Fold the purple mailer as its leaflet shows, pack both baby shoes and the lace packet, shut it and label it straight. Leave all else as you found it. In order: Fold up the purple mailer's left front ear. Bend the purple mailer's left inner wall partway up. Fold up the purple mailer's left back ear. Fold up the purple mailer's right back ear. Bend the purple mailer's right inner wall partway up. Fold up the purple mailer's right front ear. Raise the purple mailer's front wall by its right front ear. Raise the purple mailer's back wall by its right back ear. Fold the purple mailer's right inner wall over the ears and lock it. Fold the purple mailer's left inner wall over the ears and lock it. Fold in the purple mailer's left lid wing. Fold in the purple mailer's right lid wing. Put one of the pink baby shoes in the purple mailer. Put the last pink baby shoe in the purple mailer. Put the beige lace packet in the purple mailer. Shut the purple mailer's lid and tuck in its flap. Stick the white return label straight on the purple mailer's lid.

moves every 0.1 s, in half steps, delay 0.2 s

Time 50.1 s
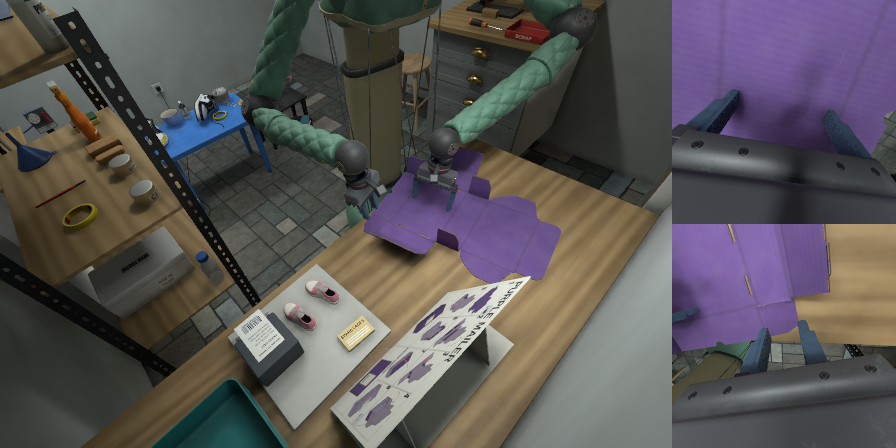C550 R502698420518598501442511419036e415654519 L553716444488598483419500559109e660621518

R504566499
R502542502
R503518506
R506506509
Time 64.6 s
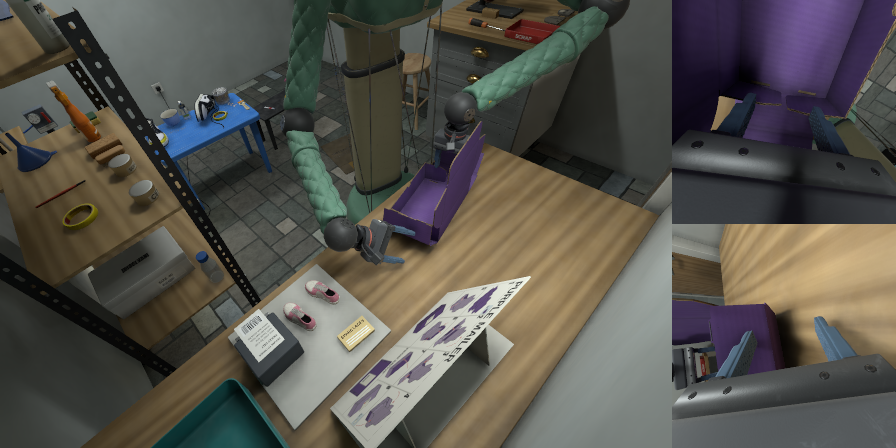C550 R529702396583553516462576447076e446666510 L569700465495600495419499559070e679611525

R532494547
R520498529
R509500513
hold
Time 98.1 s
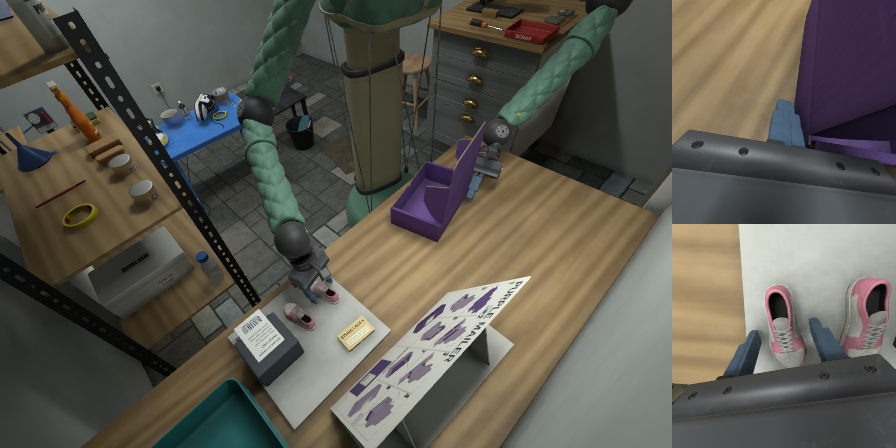C550 R463712367517598489447500415062e417643494 L582712442456564438418500558000e693613544

R501496504500500500496
R501496504498500500496
R500496502498500500496
R500496502500500500496
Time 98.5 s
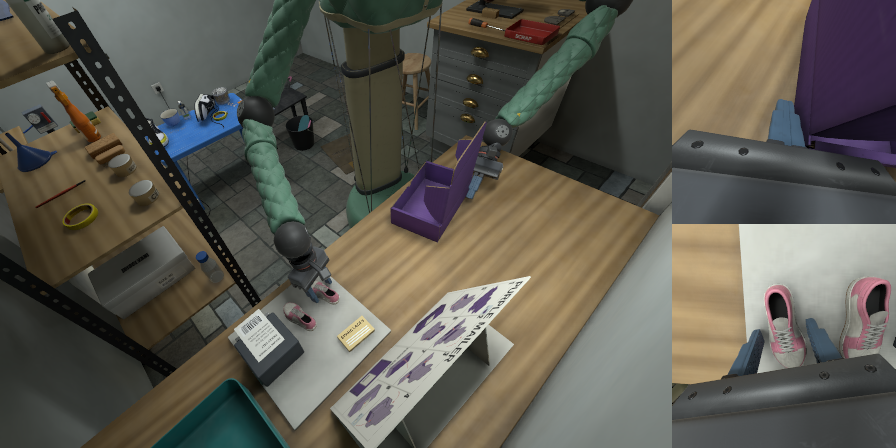C550 R463712367517598489447500415054e417643494 L582712442456564438418500558000e693613544

R500496502500500500496
R501496504500500500496
R501496504500500500496
R500494502500500500496
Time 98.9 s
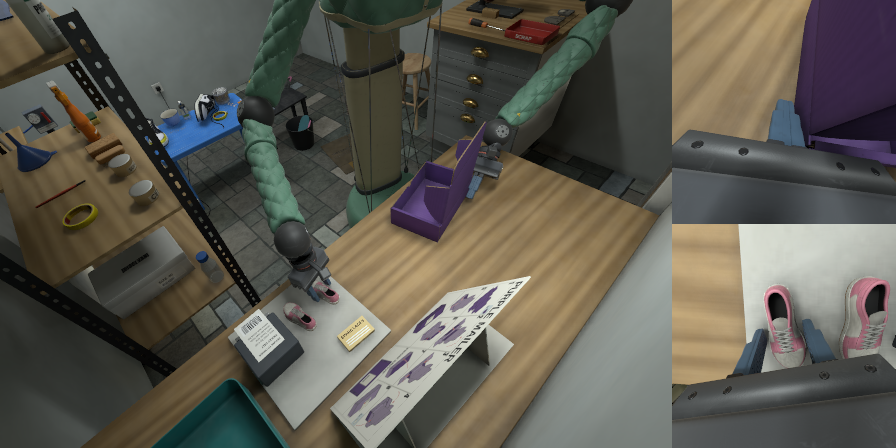C550 R463712367517598489447500415046e417643494 L582712442456564438418500558000e693613544

R500496502500500500496
hold
R501496504500500500496
R501494504500500500505
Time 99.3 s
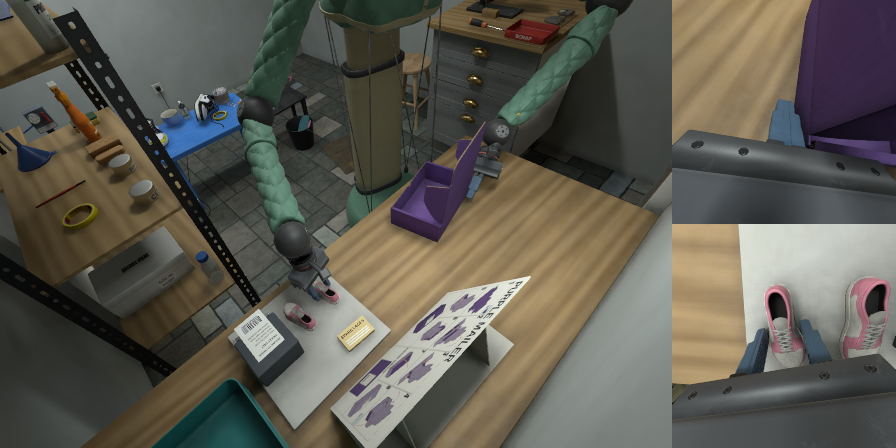C550 R463712367517598489447500415042e417643494 L582712442456564438418500558000e693613544

hold
R500496502500500500505
hold
hold
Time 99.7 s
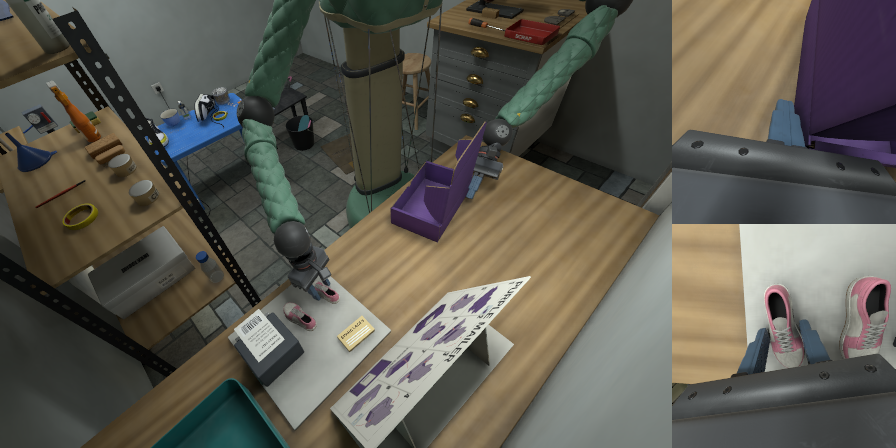C550 R463712367517598489447500415040e417643494 L582712442456564438418500558000e693613544

R500496502498500500505
hold
hold
R501484504
R503468504e510502490
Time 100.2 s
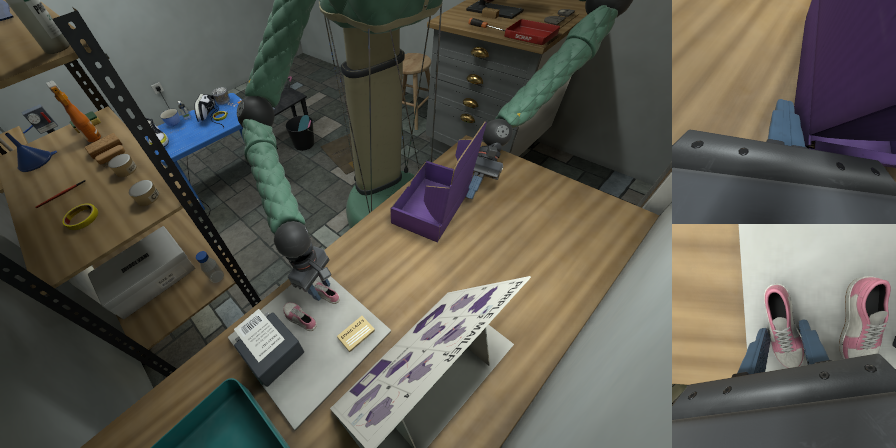C550 R463712367517598489447500415039e417643494 L582712442456564438418500558000e693613544

R510444508
R520426517
R529412525
R541416533502502500500
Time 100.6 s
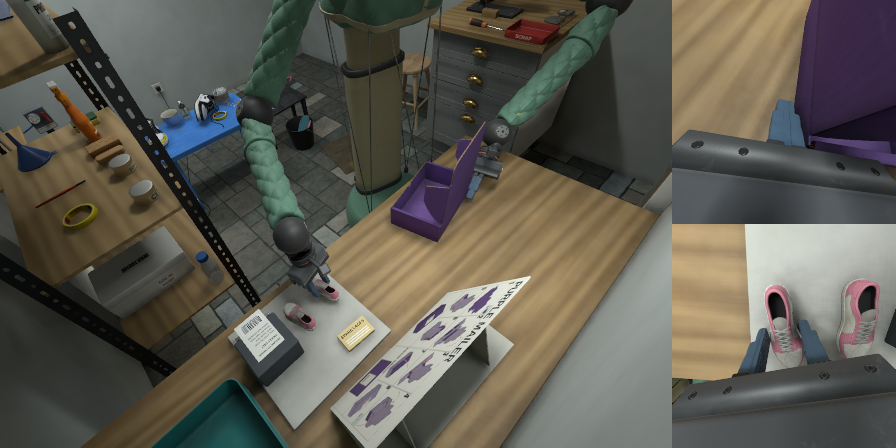C550 R465705367517598489447499415039e415642495 L582712442456564438418500558000e693613544

R564446545
R583476557500502500500
R592494564500502500500
R594494565500502498500
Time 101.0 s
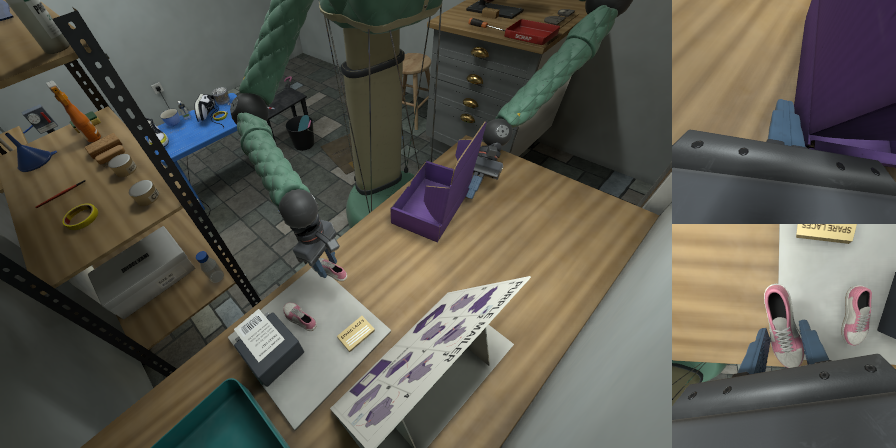C550 R475691375517598489446500416039e413642497 L582711442456564437418500558000e693613544

R594494565502502498500
R594494565500502500500e545536510
R592494564500502500500
R592496566500502500500
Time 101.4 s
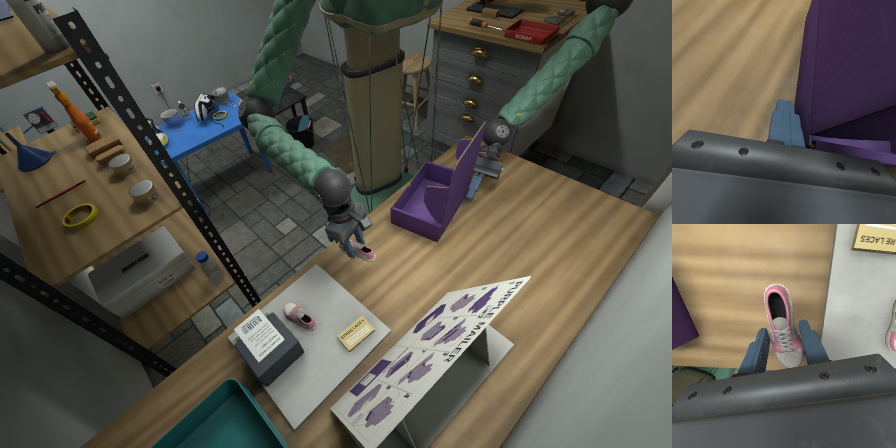C550 R498690389517598488444499417039e419649501 L582712442456564438418500558000e693613544

R587494569500502498500
R580494576
R567496585500502500500
R563496594
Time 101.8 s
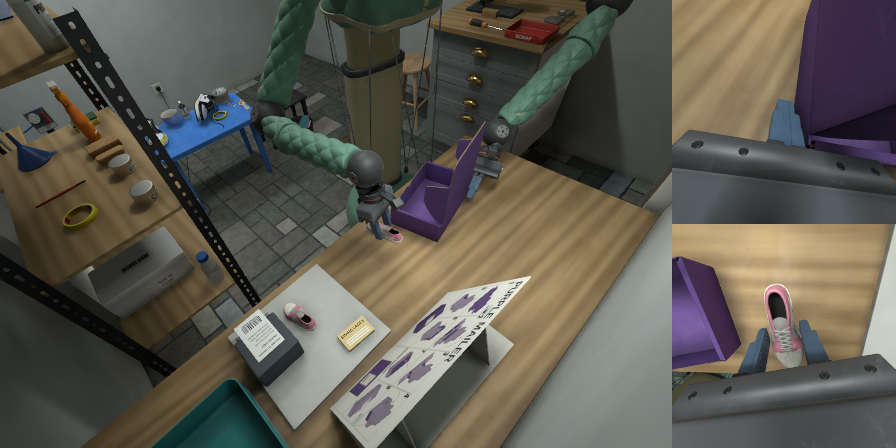C550 R514690402517598488443500418039e425655506 L582712442456564438418500558000e693613544

R561496594502502500500e531530533
R565498593e537532532
R571498592e540530529
R568500589e540528525
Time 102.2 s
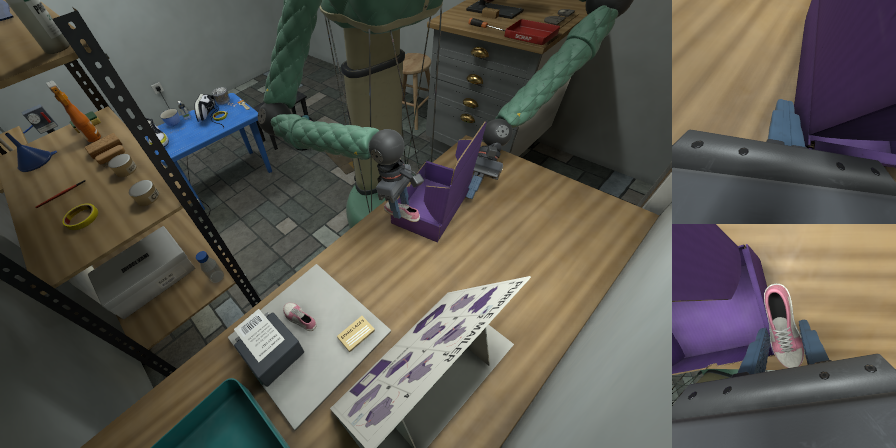C550 R528690420517598488442500419039e430661514 L582711442456564438418500558000e693613544

R570498588
R570498586
R568498587
R567502585
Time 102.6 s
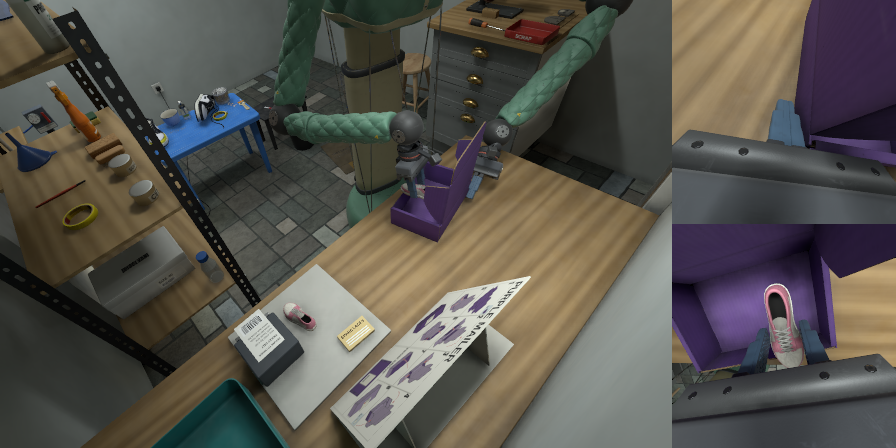C550 R543690439517598488442500419039e437667520 L582712442456564438418500558000e693613543

R567520571
R561540549
R538564525
R516578509
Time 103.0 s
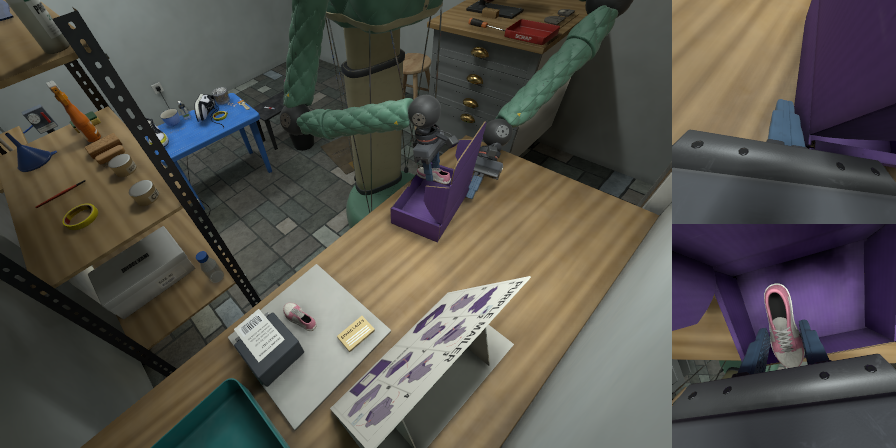C550 R559695455517598488442500419039e445671526 L582711442456564437418500558000e693613543

R502576502
R498564502
R498544502
R498526502
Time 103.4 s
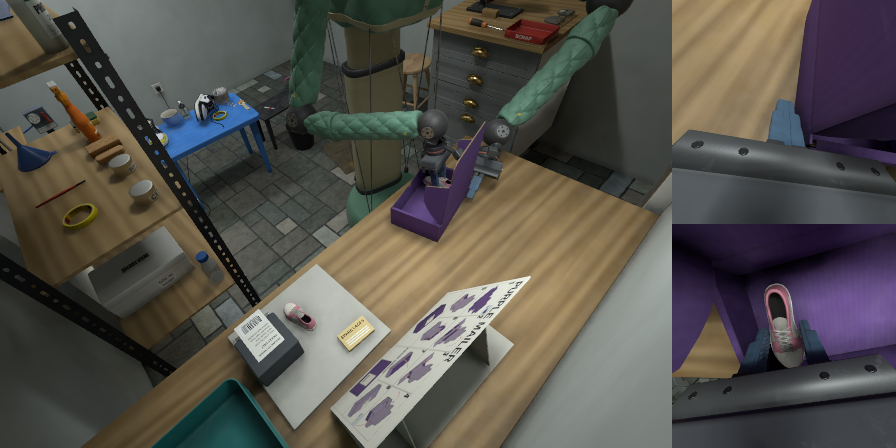C550 R561711456517598488442500418039e446673530 L582712442456564438418500558000e693613543

R500508502
hold
hold
hold
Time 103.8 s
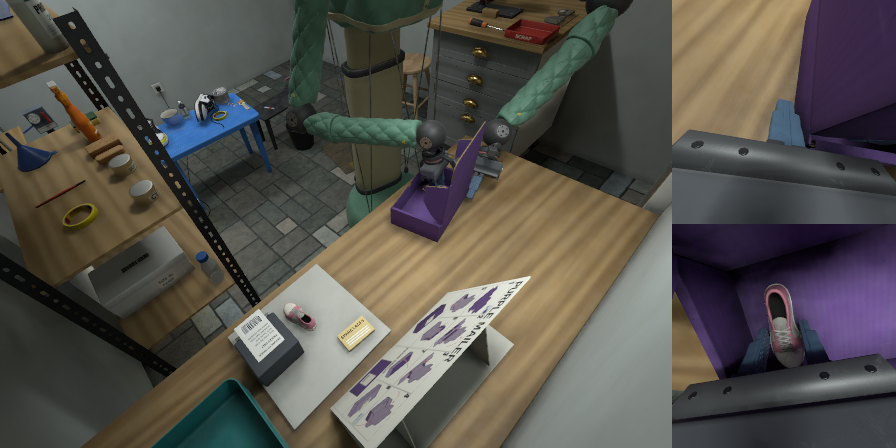C550 R561714456517598488442500418039e446673531 L582712442456564438418500558000e693613543

hold
hold
R496498501
hold
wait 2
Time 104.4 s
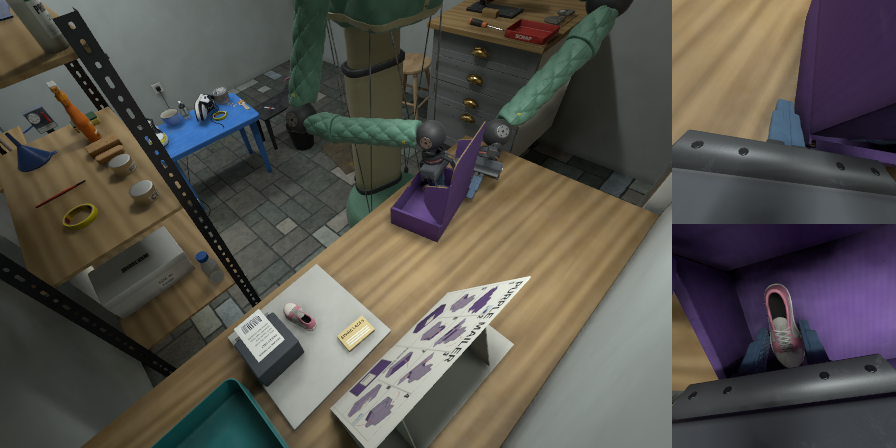C550 R561715456517598488442500418039e445673531 L582712442456564438418500558000e693613543

R500498502500500500513
hold
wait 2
R500488502
R498472502
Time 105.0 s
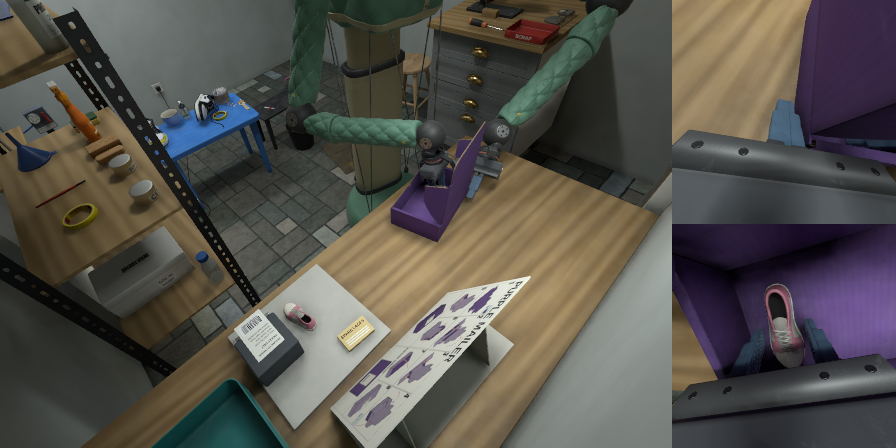C550 R561715456517598488442500418052e446673530 L582712442456564438418500558000e693613543

R494446501e506500491
R491418504
R473410497
R449426479498500500500
